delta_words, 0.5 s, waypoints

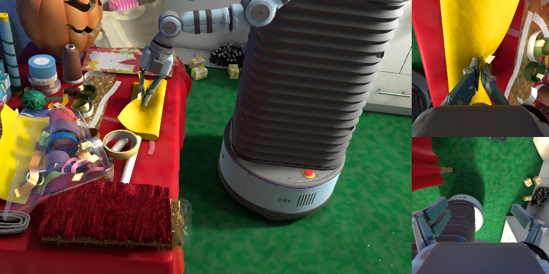R 17 736 1667, 0 100 0, 5 0 100, 120. L -94 816 1093, -27 93 -24, -96 -28 -1, 5. Camera 1465, 7 65 75, 99 -11 0

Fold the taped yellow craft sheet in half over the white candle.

R right 0 tipaway 0 L left 6 up 2 near 2 tipaway 4 cw 2 tipleft 19 open 36
